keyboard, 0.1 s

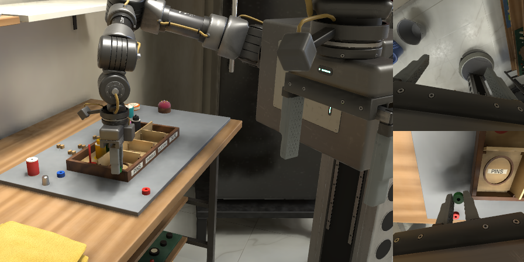R -190 479 986, 0 100 0, 9 0 100, 20. L 144 197 414, 0 100 0, -51 0 86, 110. Camera 549, 1 36 93, 100 -2 0

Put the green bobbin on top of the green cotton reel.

R> a6 r8 w22 x20
